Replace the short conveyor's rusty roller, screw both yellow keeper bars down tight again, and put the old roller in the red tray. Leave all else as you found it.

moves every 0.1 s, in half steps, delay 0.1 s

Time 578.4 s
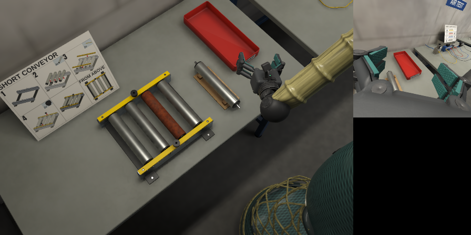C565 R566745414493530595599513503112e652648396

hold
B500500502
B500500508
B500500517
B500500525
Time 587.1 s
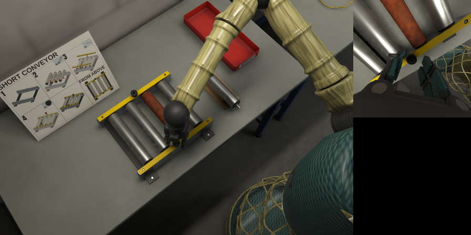C565 R497813366500600500597500476044e565710455

R498526499
R500520500500500500460
R500510500500500500460
R500504500500500500460
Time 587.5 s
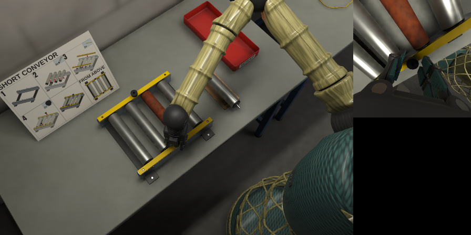C565 R497817366501600500597499476026e563712455

R497498501502500501473
R497498501502494501500
R497498501500458500500
R497498501500420500500
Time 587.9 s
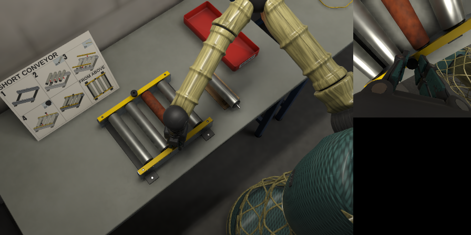C565 R497817365501600500599499489025e563713455

R497498501501402503500e502520508
R499498502501400503500
R499498502501398503500
R499498502501398503500
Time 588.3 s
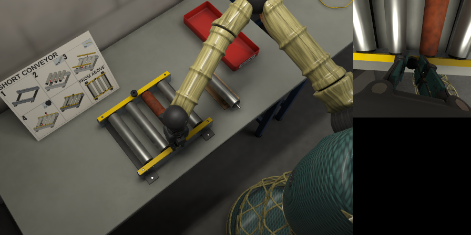C565 R497817365501600500580499560025e563716456

R499498502501398503500e503520509
R499498502499398502500
R498498503500400500500
R498498503502398501500
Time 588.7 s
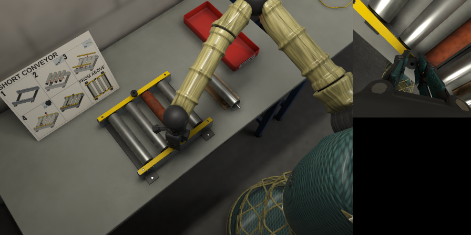C565 R497817365501600500517500598025e563720458

R498498503501398503500e503518507
R498498503501398503500
R498498503502398501500
R498498503502398501500
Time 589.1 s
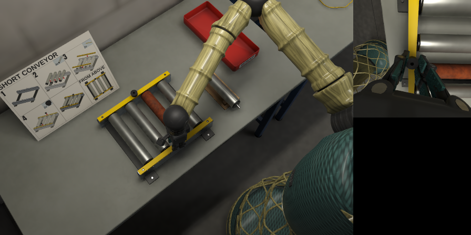C565 R497817365500600500444500583025e563722459

R498498503502400501500e503516507
R498498503502400501500
R498498503502400501500
R498498503502398501500
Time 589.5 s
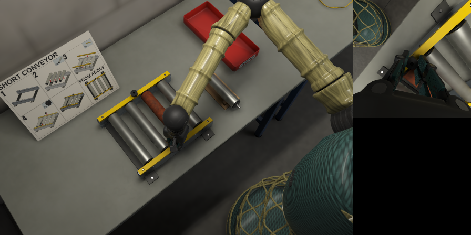C565 R497817365501600500402501522025e564725460

R498498503501398503500
R498498503501398503500e504514508
R498498503501398503500
R498498503501400503500
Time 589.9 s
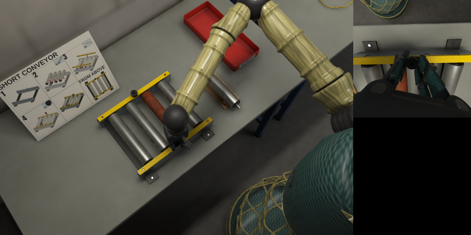C565 R497817365501600500414501448025e564728460

R498498503501400503500
R498498503501398503500e502512504
R498498503501398503500
R498498503501400503500
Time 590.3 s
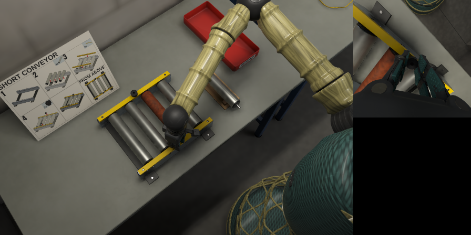C565 R497817365501600500474500404024e564730461

R498498503501398503500e504510505
R498498503501398503500
R498498503501398503500
R498498503501408503500
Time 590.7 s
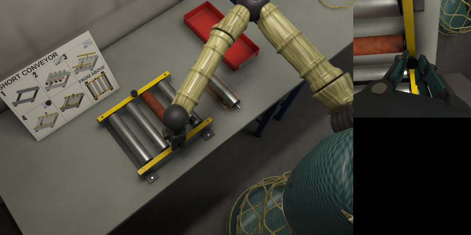C565 R497817365501600500548500412024e564731461

R498498503502446501500
R498498503502482501500
hold
hold
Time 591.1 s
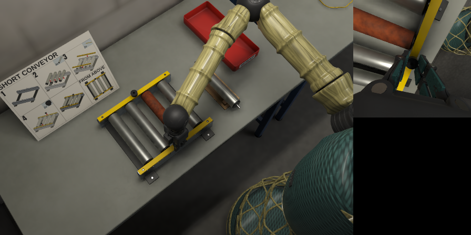C565 R497817365501600500567499426024e564731461

R500500500500500500500
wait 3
R499500502502540501514
R498500503500582500500
R499498502500598500500e503494502
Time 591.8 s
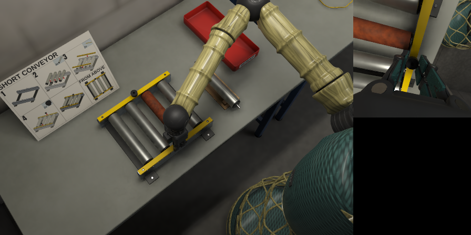C565 R497817366500600500543500410039e564730461

R500498500500602500500
R501498498500602500500
R501498498500602500500
R499500497500602500500e500494500
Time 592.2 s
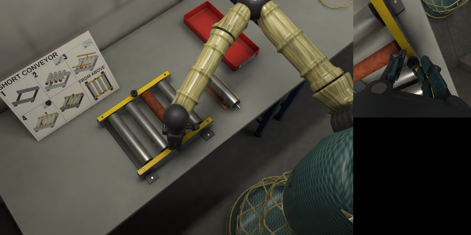C565 R497817366500600500467500405039e564728461

R498500499498604499500
R500500500498602499500
R501500498500602500500
R501500498500604500500e499492497
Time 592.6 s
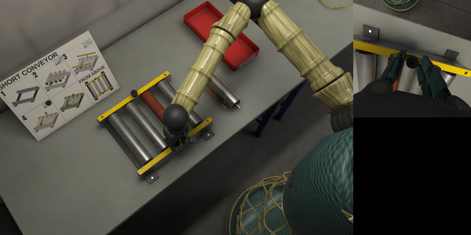C565 R497817366500600500410500456039e564725460

R500498500500602500500
R500498500500602500500
R501498498500602500500e499490497
R501500498498602499500
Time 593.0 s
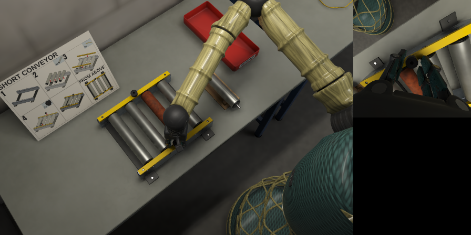C565 R497817365500600501405500532039e564723459

R500500500498602499500
R500500500500602500500
R499498497500604500500e499488494
R499500497500604500500
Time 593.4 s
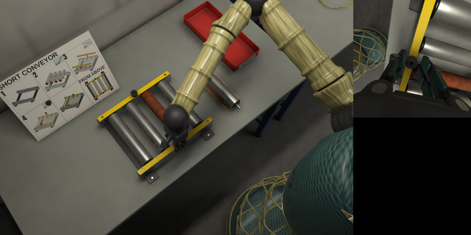C565 R497817365500600500455500590039e563720458

R500500500500602500500
R500498500500602500500e501486496
R501498498500602500500
R501500498500602500500
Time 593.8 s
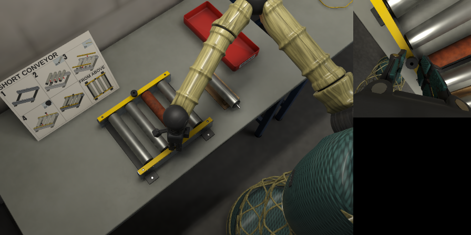C565 R497817365500600500531500595039e563717457

R501500498500604500500e499484494
R499500497500602500500
R500500500498602499500
R500500500498602499500
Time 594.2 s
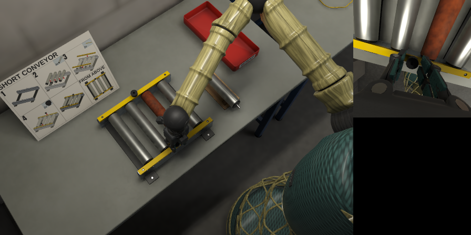C565 R497817365500600500589500546039e563713455

R501498498500570500461e501490496
R501498498502490501500
R500500500500424500500
R500500500500400500500
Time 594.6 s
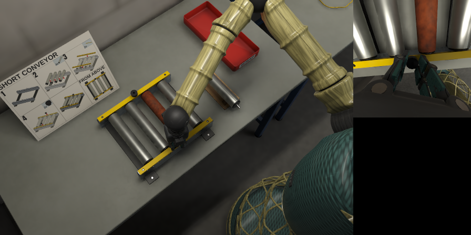C565 R497817365500600500590500543025e563713455

R500500500500396500500
R500500500500396500500e500522510
R500500500502398501500
R500500500502398501500
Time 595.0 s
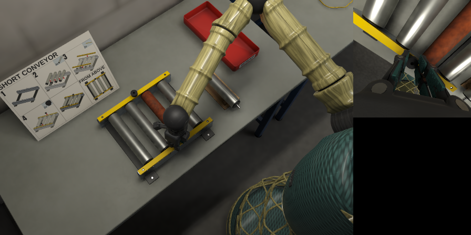C565 R497817365500600500533500594025e563717457

R500500500500398500500e502520508
R500500500500398500500
R500500500500396500500
R500500500502398501500
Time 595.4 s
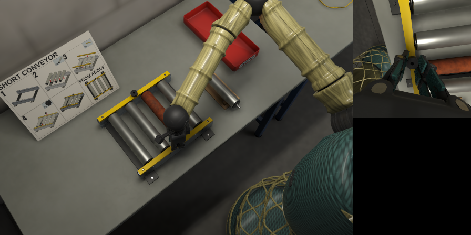C565 R497817365500600500457500590025e563720458

R500500500502398501500e501516506
R500500500502396501500
R500500500502398501500
R500500500502398501500
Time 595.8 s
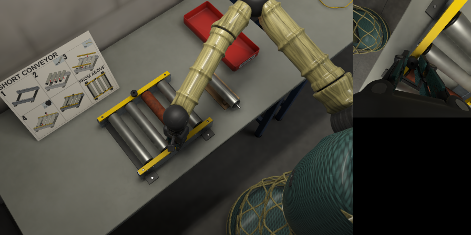C565 R497817365500600500406500535025e564723459

R500500500502396501500e501516506
R500500500502398501500
R500500500499396502500
R500500500499396502500
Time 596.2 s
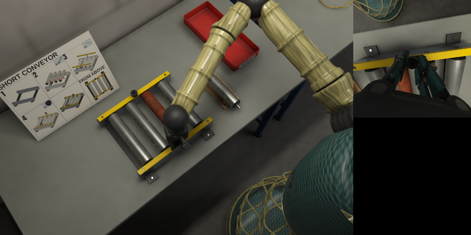C565 R497817365501600500409500458025e564726460

R500500500502398501500
R500500500502396501500e499514504
R500500500501396503500
R500500500499398502500
